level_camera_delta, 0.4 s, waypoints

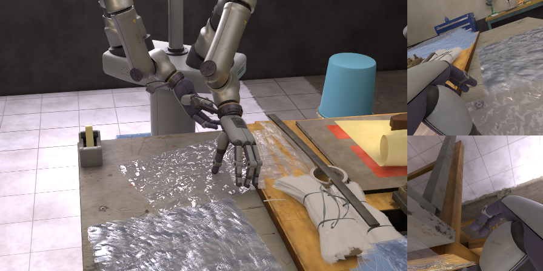R 39 778 1602, 72 0 -70, 28 92 28, 66, tips 17 10 137, 26 93 138, 5 93 138, -11 31 88. L 76 775 1254, -14 92 -36, -50 25 83, 106, tips 18 13 135, 28 -115 137, 5 -116 138, -18 -116 134. Camera 804, 1 47 88, 100 -2 0

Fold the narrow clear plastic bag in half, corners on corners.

R517516509504501498501t500500500i500501500r500500500 L499514501500500499500t498499500
